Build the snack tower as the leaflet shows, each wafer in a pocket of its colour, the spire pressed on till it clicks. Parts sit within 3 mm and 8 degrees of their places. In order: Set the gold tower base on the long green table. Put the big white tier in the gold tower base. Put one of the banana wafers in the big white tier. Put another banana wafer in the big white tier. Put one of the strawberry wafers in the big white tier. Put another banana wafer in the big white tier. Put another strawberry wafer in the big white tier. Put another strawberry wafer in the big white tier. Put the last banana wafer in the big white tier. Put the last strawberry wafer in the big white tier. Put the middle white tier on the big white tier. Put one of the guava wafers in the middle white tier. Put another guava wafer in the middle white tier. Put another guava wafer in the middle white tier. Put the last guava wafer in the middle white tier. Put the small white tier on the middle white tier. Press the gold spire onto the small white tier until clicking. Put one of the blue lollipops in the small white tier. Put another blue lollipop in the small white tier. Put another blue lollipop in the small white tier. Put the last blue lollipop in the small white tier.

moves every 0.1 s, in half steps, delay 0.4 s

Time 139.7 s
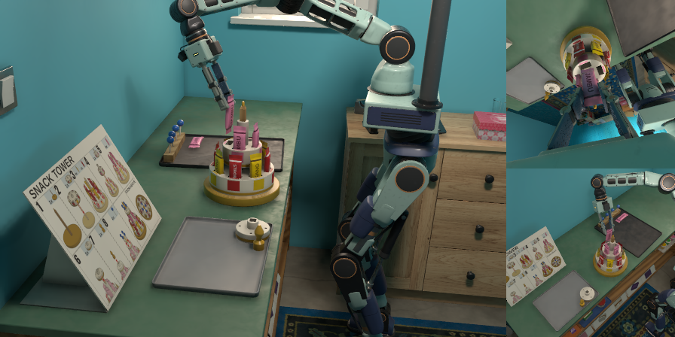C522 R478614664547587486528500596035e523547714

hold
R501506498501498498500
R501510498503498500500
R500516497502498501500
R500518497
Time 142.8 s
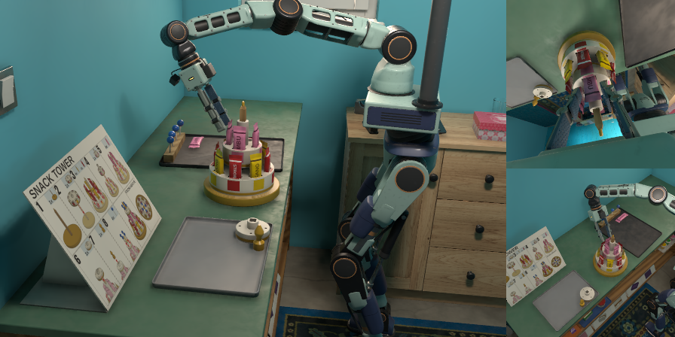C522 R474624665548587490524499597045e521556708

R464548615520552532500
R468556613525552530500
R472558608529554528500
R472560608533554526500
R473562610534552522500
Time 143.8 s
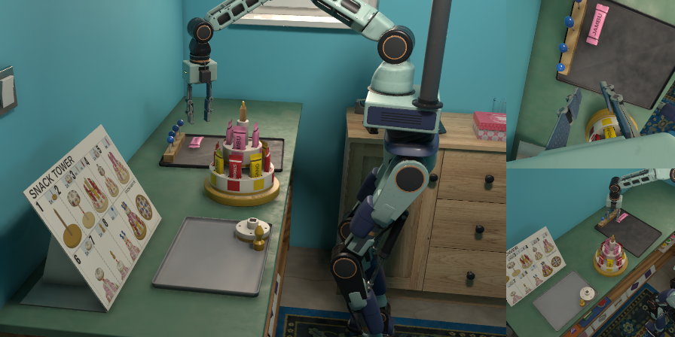C522 R453643720495599514591499541045e531534732

R489546568527534501500
R495524535516518500500
R498508509507504501500
hold
R500500497
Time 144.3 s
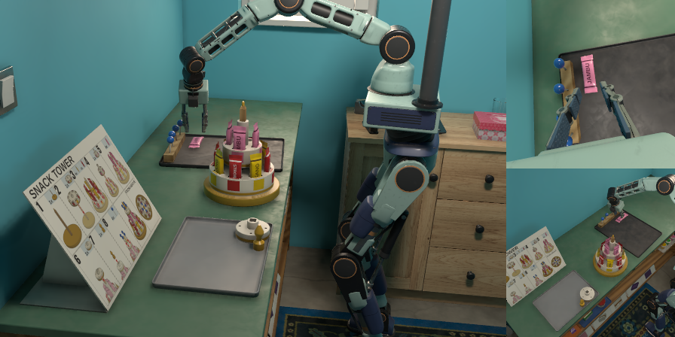C522 R448660747502589546600499498045e521555723

hold
hold
R501500498
R501500498
hold
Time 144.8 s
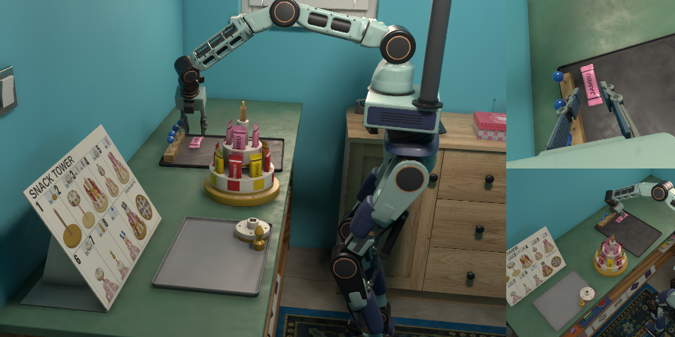C522 R448662750504586550600500493045e521557721

hold
R500528497500500500497
R498554496
R498556496
R498538499
R500518500
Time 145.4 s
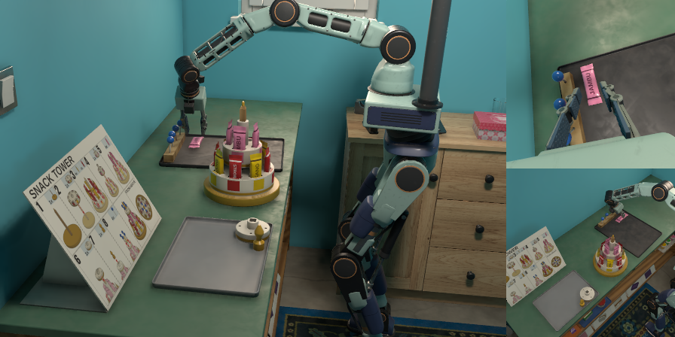C522 R448662749504586550600500493045e520558721

hold
hold
R500500500500500500489
hold
hold
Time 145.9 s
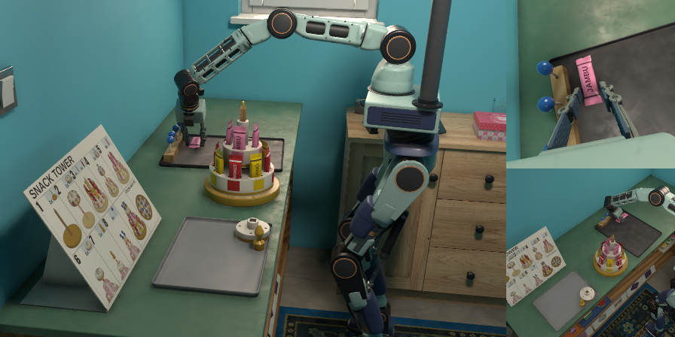C522 R448673749504586550600500493042e519565720

hold
hold
hold
hold
hold
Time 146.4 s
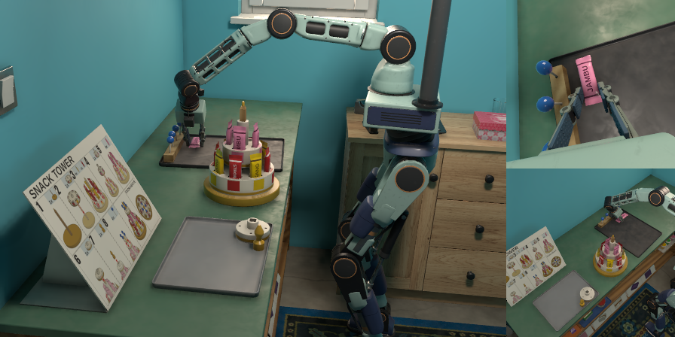C522 R448673749504586550600500493035e519565720

R500500503
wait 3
R501468498494500501500
R505434491489500501500e514436527
R518408468475502503500
R533402447462504503500
R544402430452506502500
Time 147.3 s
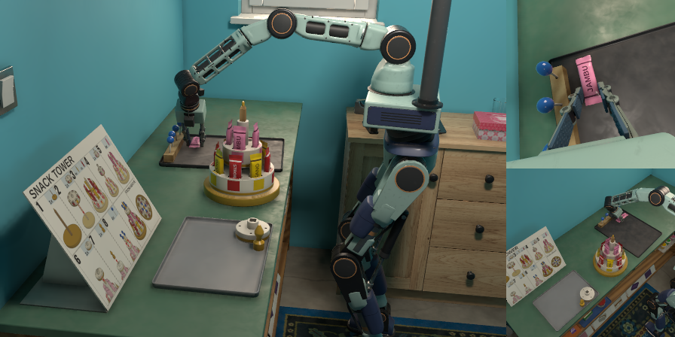C522 R448671749504587549600500493035e519562721

R550410419448506501500
R553416412446506503500
R556422409443506503500
R555424406441506506500
R557428404439506505500
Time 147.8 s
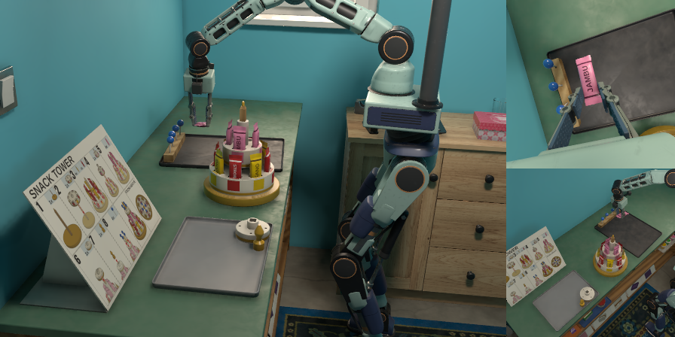C522 R457646734501599516599501489035e532534735

R559432401439504505500
R560434400440504508500e570494585
R562438398438506509500
R562444398441506509500
R563456394441504509500
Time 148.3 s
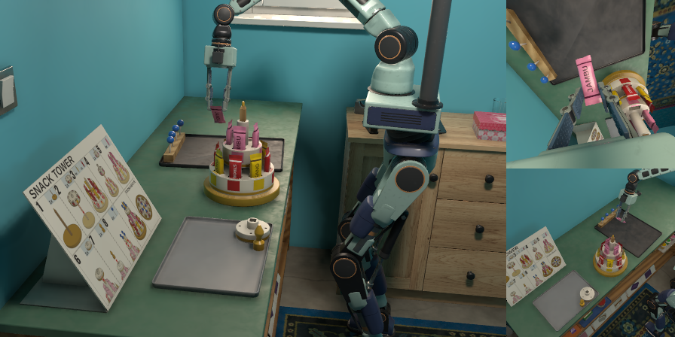C522 R473626708494593464599500484035e552519753

R560470400444504509500
R545502428455504508500
R525530459469502506500
R509528482483500505500
hold
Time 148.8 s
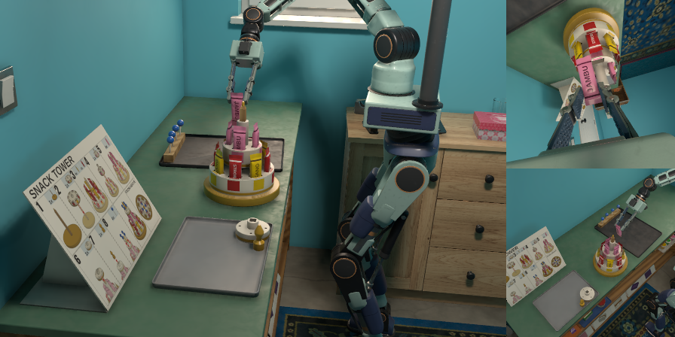C522 R491613680484562423598499479035e566528776

hold
hold
R501508498501502498500
R504516498
R504520498501500498500
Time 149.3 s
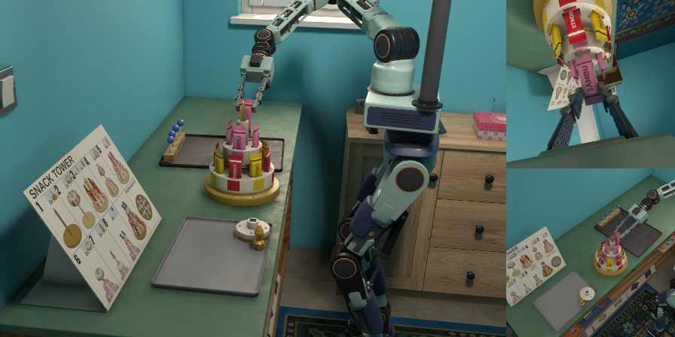C522 R494617674481550415598500478035e566542785

R503522500
R500528500
R499534502
R499536502
R500534500
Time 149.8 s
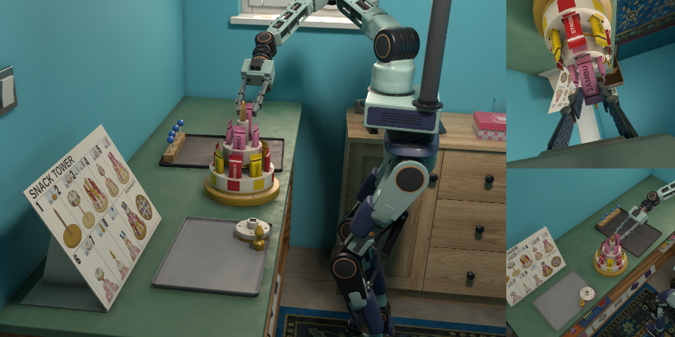C522 R495621674481551416597499477035e564544785

R500528500
R500520500
R500512500
R500506500
hold
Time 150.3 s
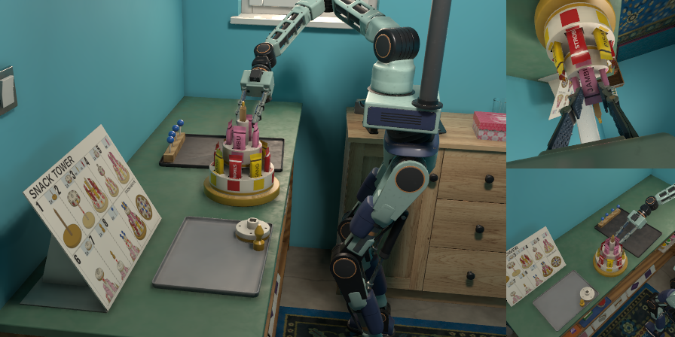C522 R495630674481551416597499478035e562551786

hold
R500500500500500500510
hold
hold
hold
R504492514
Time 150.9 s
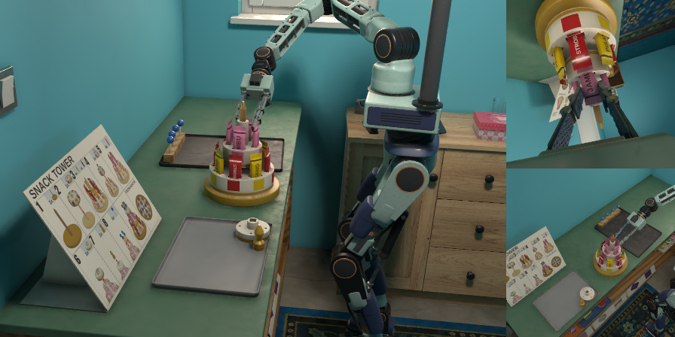C522 R495632674481551416597499478035e561552786

R508478538
R525466546504494501505
R548458533511482499500
R571464495518470497500
R588480445525458497500
